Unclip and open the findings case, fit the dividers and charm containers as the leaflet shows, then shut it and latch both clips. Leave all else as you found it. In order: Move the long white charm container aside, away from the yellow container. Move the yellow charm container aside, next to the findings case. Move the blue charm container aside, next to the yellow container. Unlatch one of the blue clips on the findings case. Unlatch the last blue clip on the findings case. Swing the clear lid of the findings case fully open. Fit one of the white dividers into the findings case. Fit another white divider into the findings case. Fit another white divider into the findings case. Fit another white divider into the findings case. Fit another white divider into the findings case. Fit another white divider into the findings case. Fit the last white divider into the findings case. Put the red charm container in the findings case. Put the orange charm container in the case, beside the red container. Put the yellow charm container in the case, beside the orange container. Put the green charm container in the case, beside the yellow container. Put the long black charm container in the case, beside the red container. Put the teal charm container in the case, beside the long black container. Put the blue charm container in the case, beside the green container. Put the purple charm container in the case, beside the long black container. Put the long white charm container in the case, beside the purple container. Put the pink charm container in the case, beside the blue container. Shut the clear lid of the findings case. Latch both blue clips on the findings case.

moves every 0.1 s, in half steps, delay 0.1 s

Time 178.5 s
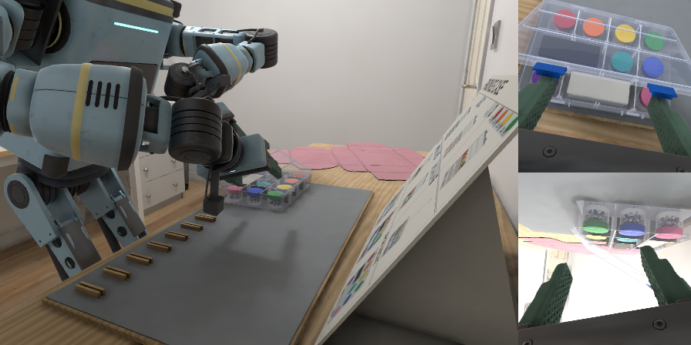C515 R499547411539552576408524530069e405499348 L487548450564571469456500410090e500486522

R477476512494516529500 L486560508e490534490
R479478515494516529482 L492548503e493528493
R487484529491514529500 L496536501e495522496
R498490546487512527500 L498522501
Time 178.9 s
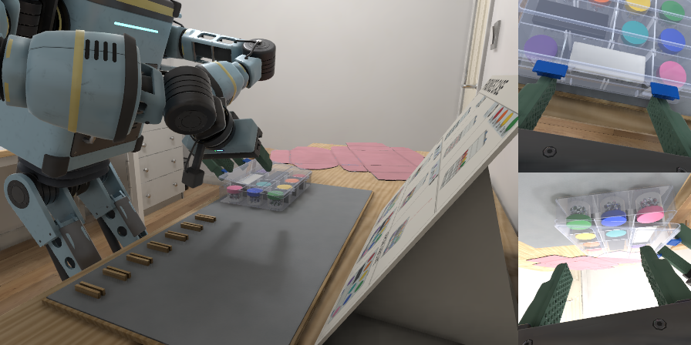C515 R495543413536562570408509539062e405493346 L484559452564571470457501410090e498492520

R517502564481508521500 L500514500
R533514577477504516500 L501508502
R542518586475500513500 L501506502
R541520581477500512500e607484559 L501506502
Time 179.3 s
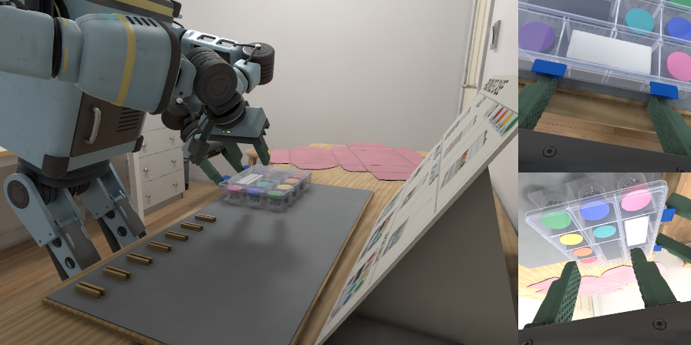C515 R498543426529576559410500544051e419489351 L484562452564571470456501410090e498494520

R536528570480500510500e591488560 L500506500
R528534556483500507500 L498506501
R516536533491500504500 L488504504
R505532511 L480498510
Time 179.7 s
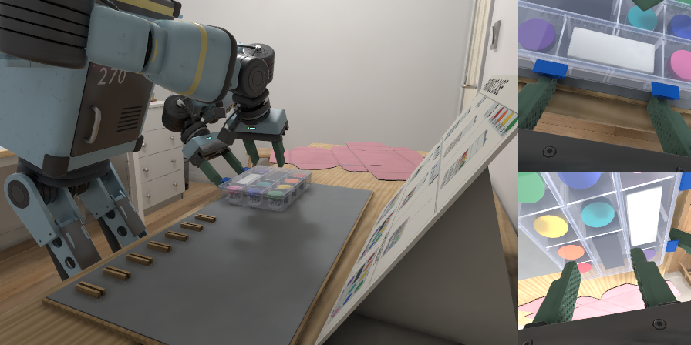C515 R506549443523586546410500544051e440488365 L484564452564571470456501410090e497495520

R498518501 L479476508
L486458505e505478496
R500500500 L494460505e505474496
L498470501
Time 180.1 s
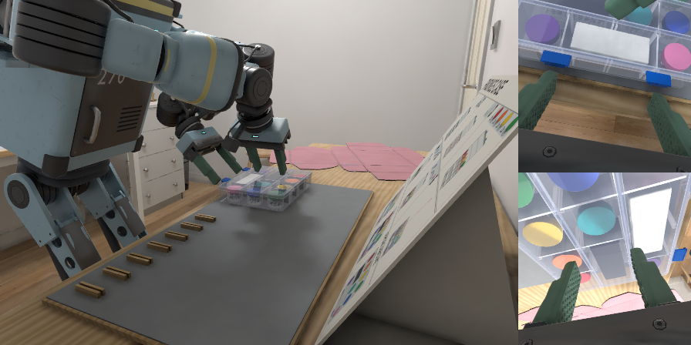C515 R506553443522586546410500544051e440489365 L480558453564571469456500410090e498492520

L500484500
hold
hold
hold
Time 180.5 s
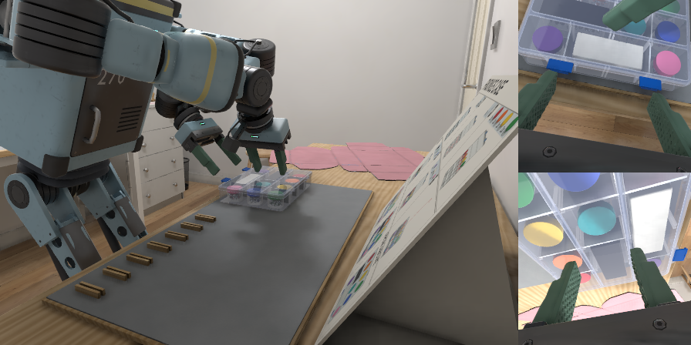C515 R506553443522586546410500544051e440489365 L480555454564571470456501410090e498491520

R500508500 L508508494500498500500
R500514500 L517518490500494500500
R500516500 L516526491
R500514500 L508526494
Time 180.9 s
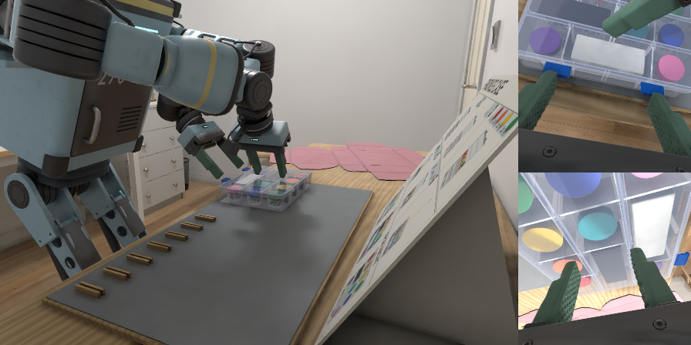C515 R506555443523586546410500544051e440490365 L482557452565571471459501409090e498492519

L503524498
L508520497
R498508501 L509516496
L509510496e500498497
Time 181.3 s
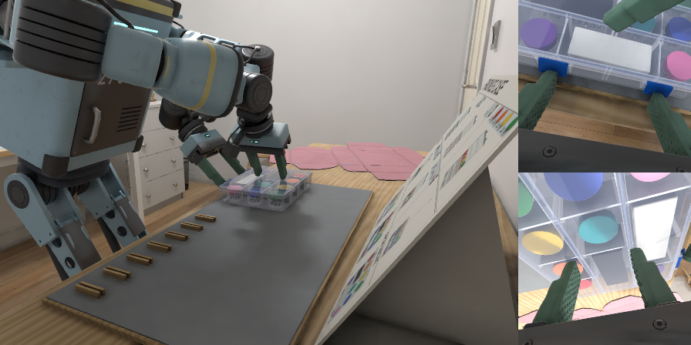C515 R507555443523586546410500544050e440491365 L484562452565571471459501409090e497495519

R498508501498500501500 L506504498
hold
hold
R497482500 L489496505
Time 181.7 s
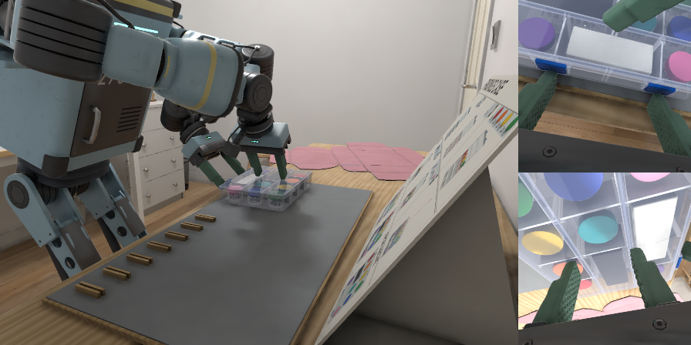C515 R507555443523586545410500544050e440491365 L484563451564571471458500409090e497495519

R494456492498500501540 L475486513502498503520
R485430466497500502540 L468462518507498513500
R469424441494500505540e462446461 L474440522511500522500e514460519
R465422427491500504537 L481432518512500526500e518450524
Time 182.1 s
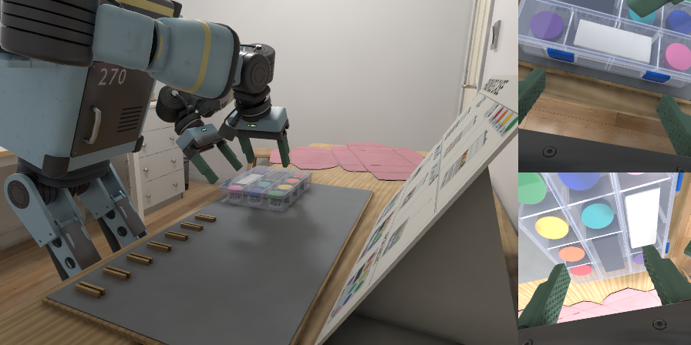C515 R504545438522587544410500545080e438486362 L479558454560575474459501409110e498494520

R465432431491500504500 L486438515512500526500e515456524
R474452450494498505500 L491456511510500520500e508472519
R484466467 L495470506505500511500
R493484483 L498486504502500506500
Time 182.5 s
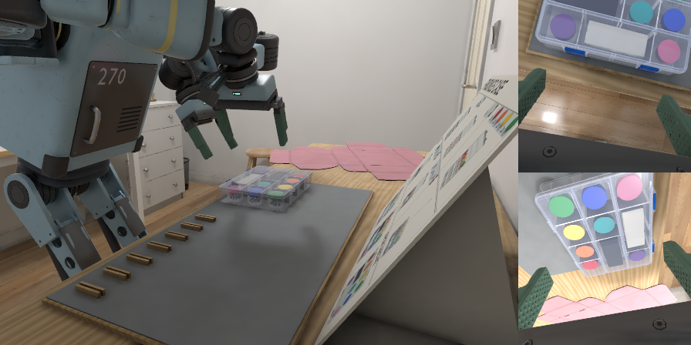C515 R497531425519590539410500544110e427476354 L477545457547586480459501409110e501484525

hold
hold
R500500500
hold
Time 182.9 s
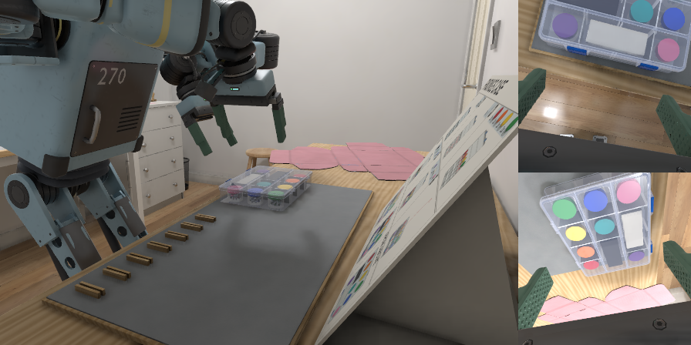C515 R497531424519590539410500544110e427476354 L476545458545587480459500409110e501484526

hold
hold
hold
hold
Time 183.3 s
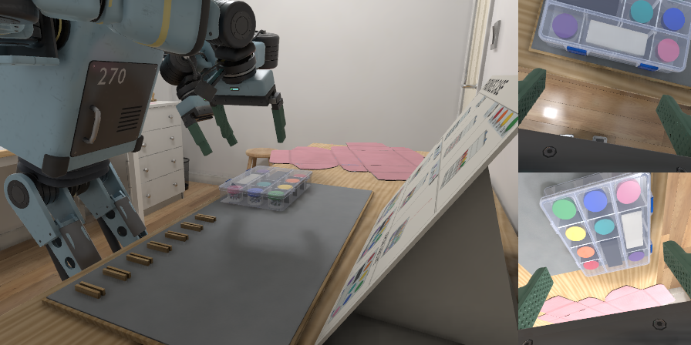C515 R497531424519590539410500544110e427476354 L477545458546587480459500409110e501484526

hold
hold
hold
hold
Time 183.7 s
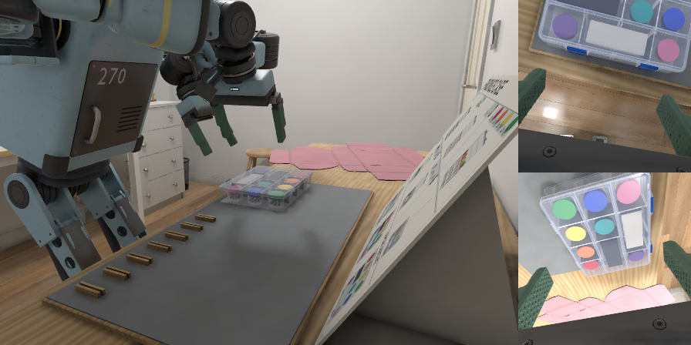C515 R497531424519590539410500544110e427476354 L477545458546587480459500409110e501484526

done
